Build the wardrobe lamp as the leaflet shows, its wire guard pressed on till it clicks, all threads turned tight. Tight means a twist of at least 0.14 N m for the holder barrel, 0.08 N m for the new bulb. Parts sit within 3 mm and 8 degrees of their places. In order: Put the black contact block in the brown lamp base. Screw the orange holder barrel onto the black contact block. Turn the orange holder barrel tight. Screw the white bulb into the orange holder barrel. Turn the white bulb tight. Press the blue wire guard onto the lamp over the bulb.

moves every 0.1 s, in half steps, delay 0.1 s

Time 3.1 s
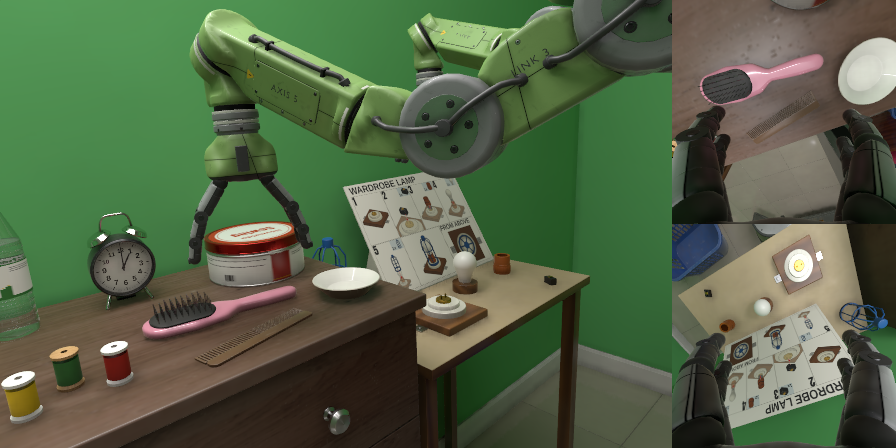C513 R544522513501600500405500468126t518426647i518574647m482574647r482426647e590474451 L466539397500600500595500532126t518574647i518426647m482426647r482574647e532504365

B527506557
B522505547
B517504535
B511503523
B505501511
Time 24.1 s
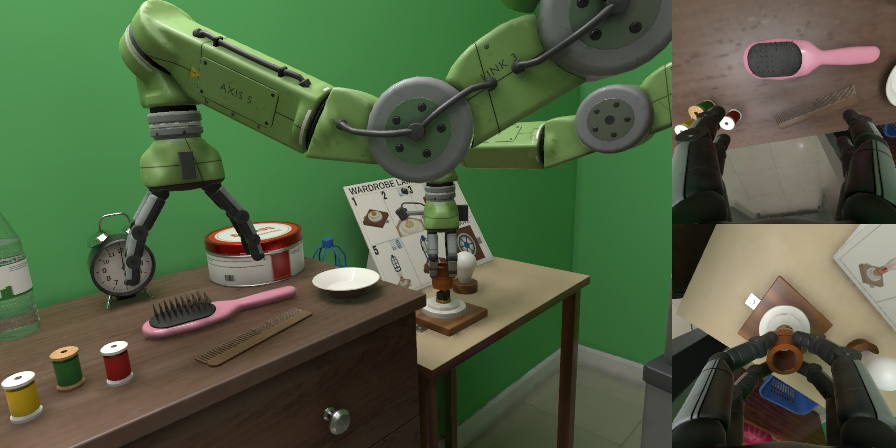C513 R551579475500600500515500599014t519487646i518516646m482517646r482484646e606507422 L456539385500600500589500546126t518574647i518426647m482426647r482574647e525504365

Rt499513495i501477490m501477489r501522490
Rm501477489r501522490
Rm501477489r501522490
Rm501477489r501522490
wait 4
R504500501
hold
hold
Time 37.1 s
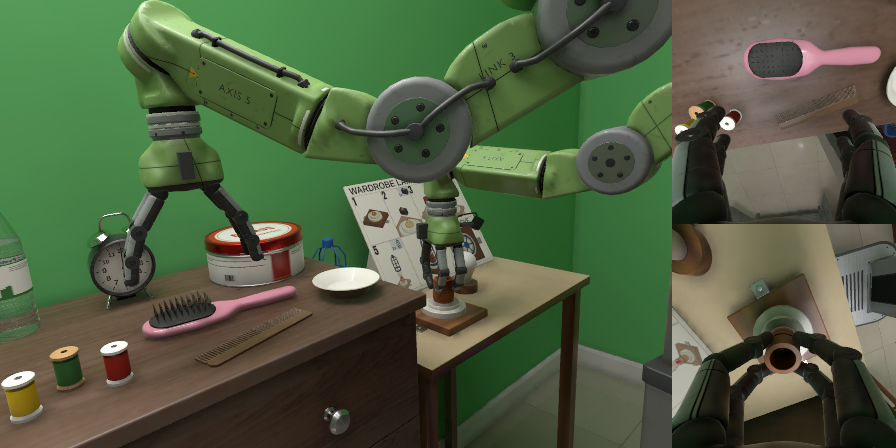C513 R551587475499600500504500400018t519482646i518517646m482513646r482484646e607522422 L455539385500600500589500546126t518574647i518426647m482426647r482574647e525504364

R509498503500610498500
R510498500502612498500
R510498500500612498500
R510498498500612498500
R510498498500612498500e500502500
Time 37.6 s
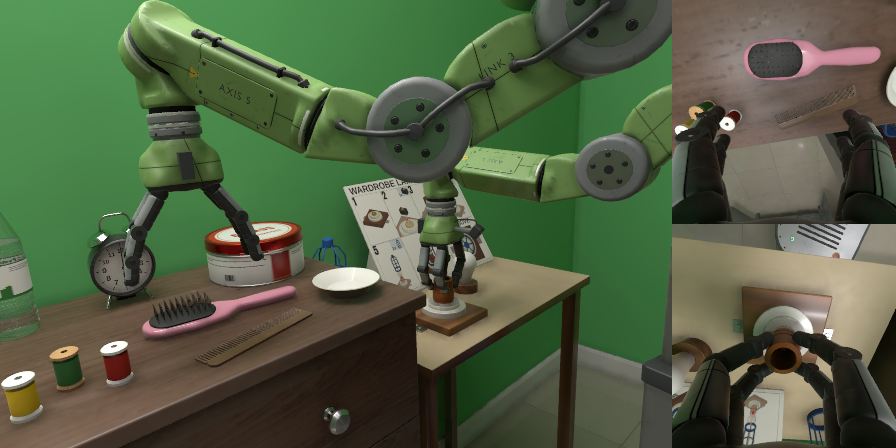C513 R551587476499600500419499441018t519483646i518517646m482513646r482484646e607525422 L455539385500600500589500546126t518574647i518426647m482426647r482574647e525504364

R508498497500612498500
R508498497500610498500
R508498497500610498500
R508498497498612500500
R506498497498612500500
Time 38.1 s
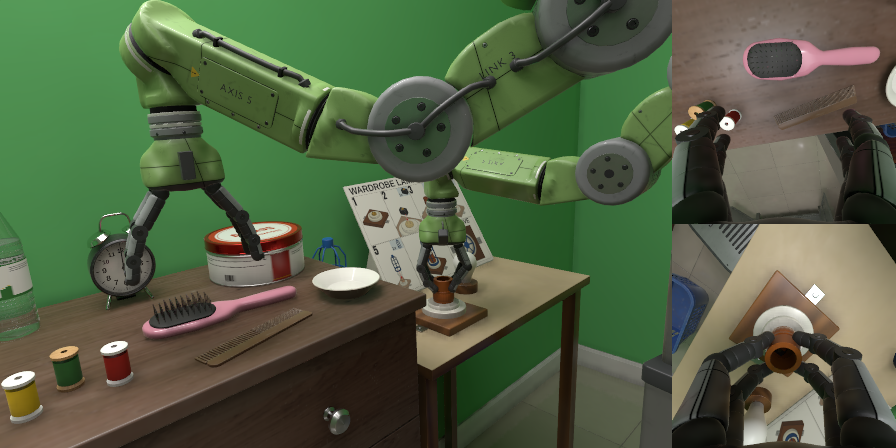C513 R551587476500600501406500534018t519483646i518517646m482513646r482484646e607526422 L455539385500600500589500546126t518574647i518426647m482426647r482574647e525504364

R506498497498610500500
R503498495500610498500
R504498497498604500500t499515494i500475489m500476488r500523489
R504498497498568500500t500505498i500491497m500491497r500508497
R504498497498528500500t500499500i500501500m500501500r500499500
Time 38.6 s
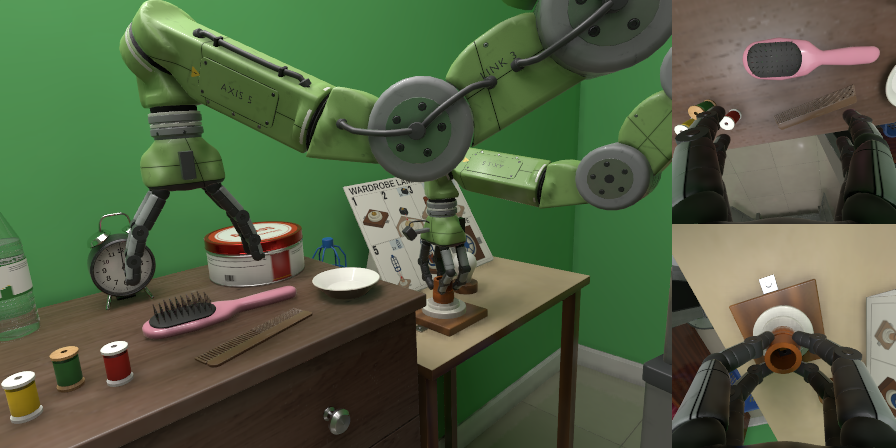C513 R551587476500600500472500596019t519482646i518517646m482513646r482484646e607528422 L456539385500600500589500546126t518574647i518426647m482426647r482574647e525504364

Rt500499500m500502500
Rt500499500i500502500m500502500r500497500
Rt500498500i500502500m500502500r500497500
Rt499495500i500506500m500507500r500493500
Rt499493500i500506499m500511499
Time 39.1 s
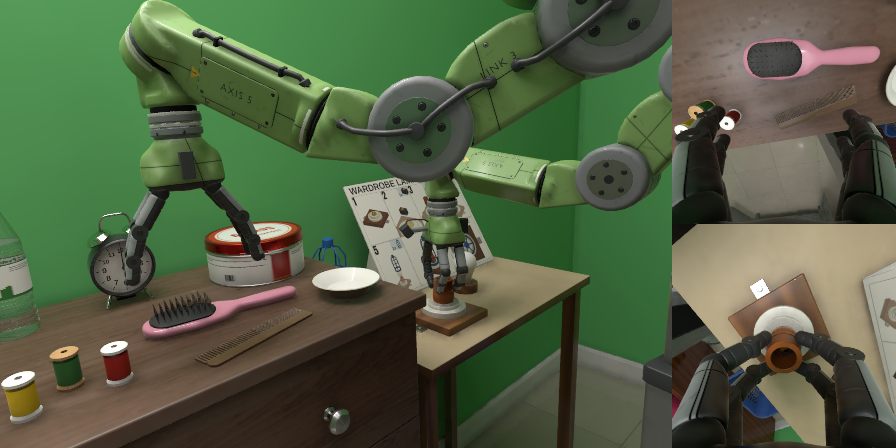C513 R552587475500600500477500597026t520479646i518521647m482516647r482481646e607527422 L456539385500600500589500546126t518574647i518426647m482426647r482574647e525504364

Rt499496501i500504500m500509500
Rt499500500i500501500m500505500r500498500
Rm500501500
Rt500501500r500499500
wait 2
R502498500500454500500
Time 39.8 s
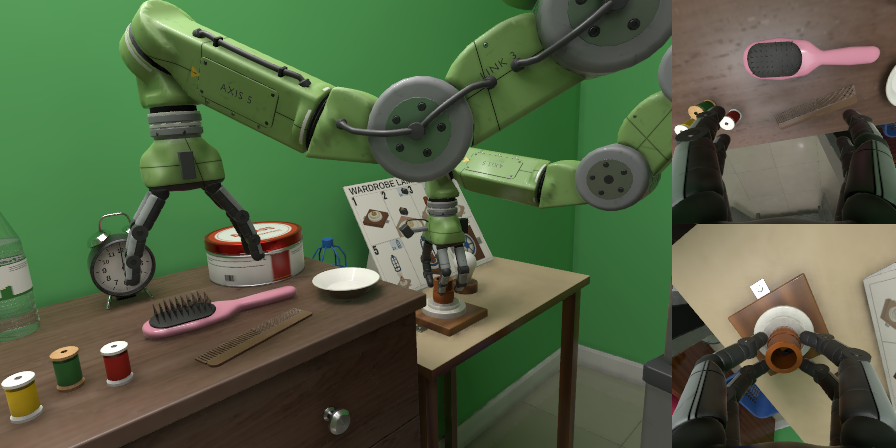C513 R552587475500600500477500597034t518475647i518525647m482525646r482475646e607527422 L456539385500600500589500546126t518574647i518426647m482426647r482574647e525504364

R502498500500408500500
R502498498500384502500
R500498498500382502500
R502500500502382500500
R502500500502382500500
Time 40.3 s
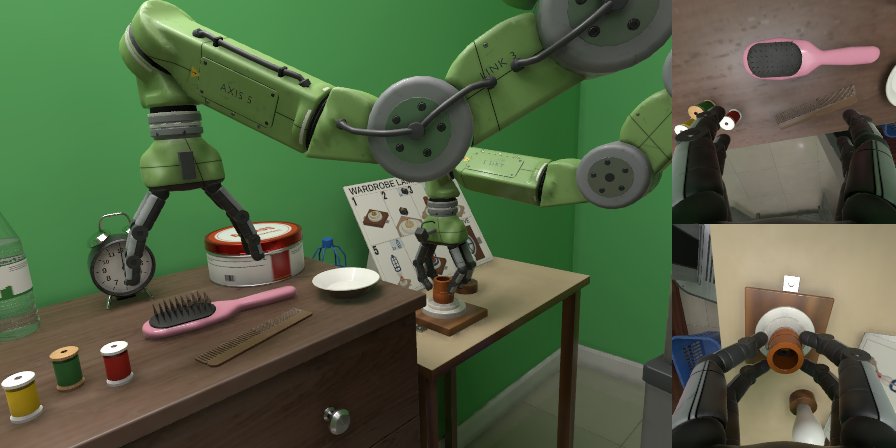C513 R551587475500600500413500549034t518475647i518525647m482525646r482475646e607526422 L456539385500600500589500546126t518574647i518426647m482426647r482574647e525504365

R502498500500384500500
R502498500500384500500
R502498500500382500500
R502500498500382500500
R502498500500382500500
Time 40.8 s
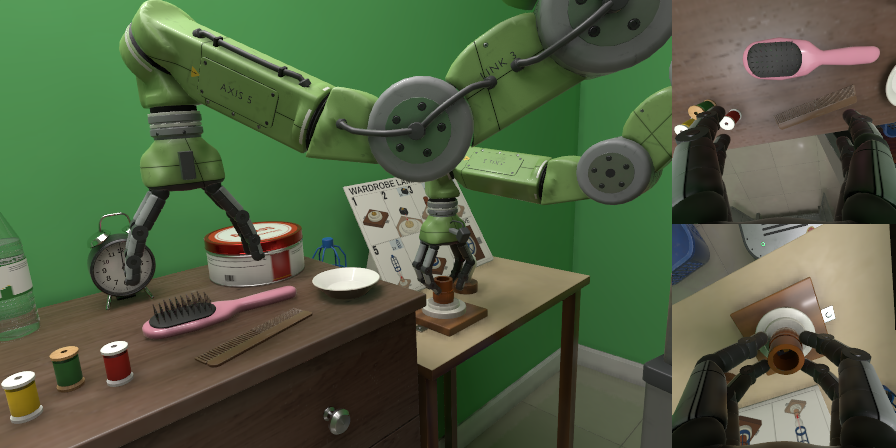C513 R551587475500600500414500450034t518475647i518525647m482525646r482475646e607525422 L456539385500600500589500546126t518574647i518426647m482426647r482574647e525504365

R502500500500384500500
R502500500500384500500
R502498498500382500500
R502498498500382500500
R502498500500382500500
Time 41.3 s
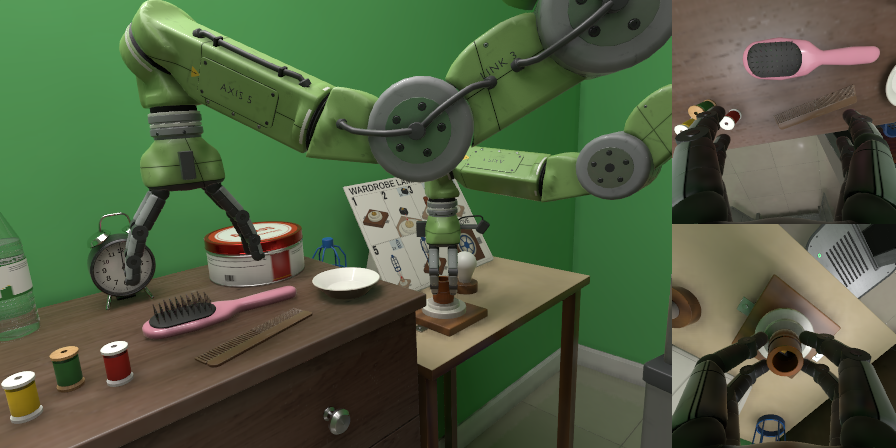C513 R551587475500600500499500400034t518475647i518525647m482525646r482475646e607523422 L456539385500600500589500546126t518574647i518426647m482426647r482574647e525504365

R502500500500384500500
R504500499500384502500
R502498498500382502500
R502498498500382500500
R502498498500382500500
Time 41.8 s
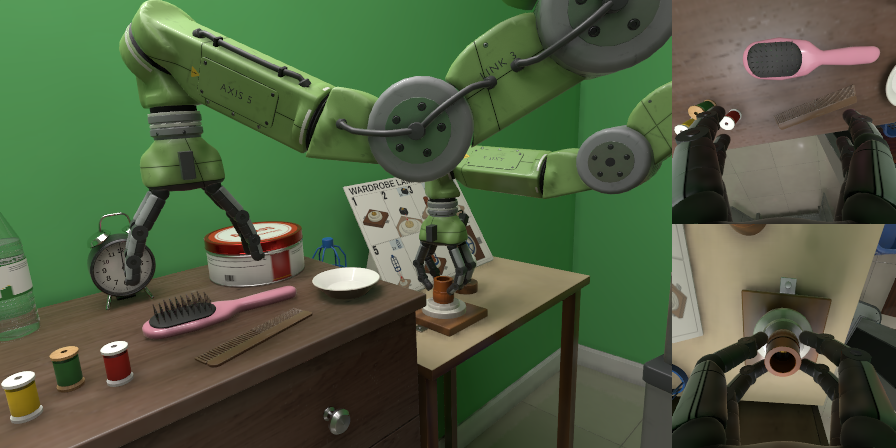C513 R551587475500600500586500449034t518475647i518525647m482525646r482475646e607520422 L456539385500600500589500546126t518574647i518426647m482426647r482574647e525504364

R502498500500390502500t500503500i500497500m500498500r500502500
R502500500500430502500t500505500i500495500m500496500r500504500
R502500500502472500500t500505500i500495500
Rt500505500i500495500m500496500r500504500
R502498500500500500500t500505500i500495500m500496500r500504500
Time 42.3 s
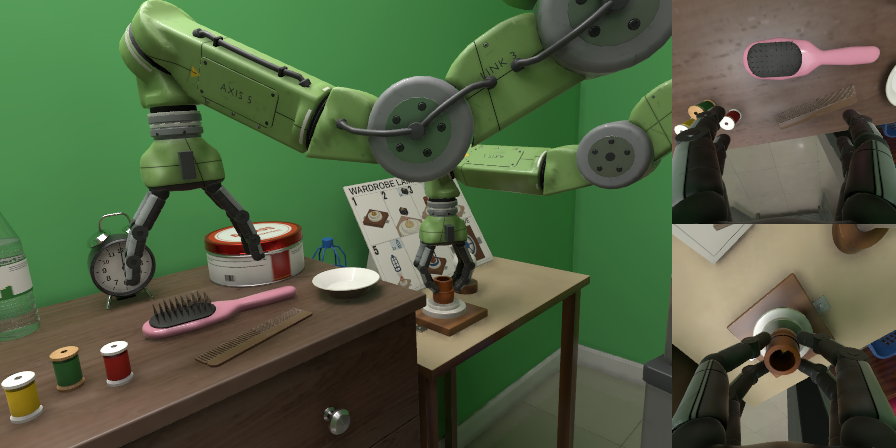C513 R551587475500600500600500509024t518480647i518520647m482522646r482479646e607519422 L456539385500600500589500546126t518574647i518426647m482426647r482574647e525504365

Rt500499500i500495500m500496500r500504500
Rt500499500i500495500m500496500r500499500
Ri500495500m500496501r500499500
Ri500500499m500496500
Rt500502499i500498499m500499499r500502499
Rt500511496i500486494m500488495r500514495
Rt500517493i500477489m500479490r500524490
